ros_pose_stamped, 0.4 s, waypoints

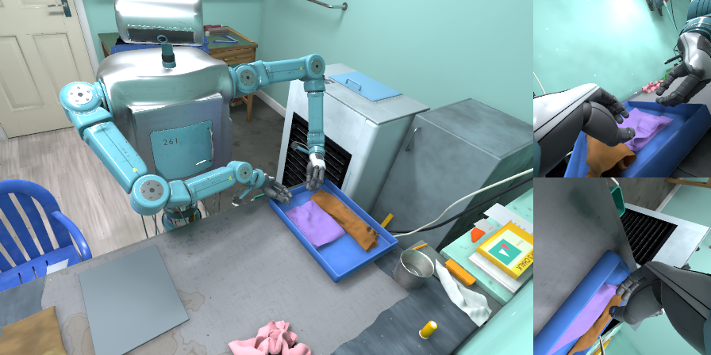R 360 281 74, 72 54 -43, -69 62 -37, 23, tips 15 28 124, 21 66 125, 4 66 125. L 347 397 76, 41 -50 -76, -79 22 -57, 20, tips 15 -29 124, 21 -65 126, 4 -64 125. Base. Camera 945 -253 814, -62 46 -64, 53 84 9
right_pose: {position: {x: 0.3597, y: 0.2809, z: 0.0737}, orientation: {x: -0.429, y: 0.729, z: 0.060, w: 0.529}}
right_gripper: {position: 0.0226}
right_thumb: {thumb_x: 0.0151, thumb_y: 0.0280, thumb_z: 0.1242}
right_index: {index_x: 0.0207, index_y: 0.0656, index_z: 0.1250}
right_middle: {middle_x: 0.0039, middle_y: 0.0656, middle_z: 0.1253}
left_pose: {position: {x: 0.3469, y: 0.3969, z: 0.0763}, orientation: {x: -0.521, y: 0.781, z: -0.343, w: 0.035}}
left_gripper: {position: 0.0201}
left_thumb: {thumb_x: 0.0154, thumb_y: -0.0293, thumb_z: 0.1241}
left_index: {index_x: 0.0212, index_y: -0.0647, index_z: 0.1257}
left_middle: {middle_x: 0.0039, middle_y: -0.0641, middle_z: 0.1252}
base: {forward: 0.0000, left: 0.0000, turn_left: 0.000}

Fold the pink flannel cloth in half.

right_pose: {position: {x: 0.3620, y: 0.2664, z: 0.0905}, orientation: {x: -0.429, y: 0.729, z: 0.060, w: 0.530}}
right_gripper: {position: 0.0266}
right_thumb: {thumb_x: 0.0151, thumb_y: 0.0260, thumb_z: 0.1242}
right_index: {index_x: 0.0207, index_y: 0.0676, index_z: 0.1250}
right_middle: {middle_x: 0.0039, middle_y: 0.0676, middle_z: 0.1253}
left_pose: {position: {x: 0.3474, y: 0.3966, z: 0.0961}, orientation: {x: -0.521, y: 0.781, z: -0.343, w: 0.035}}
left_gripper: {position: 0.0319}
left_thumb: {thumb_x: 0.0154, thumb_y: -0.0233, thumb_z: 0.1241}
left_index: {index_x: 0.0212, index_y: -0.0707, index_z: 0.1257}
left_middle: {middle_x: 0.0039, middle_y: -0.0701, middle_z: 0.1252}
base: {forward: 0.0004, left: 0.0000, turn_left: 0.000}
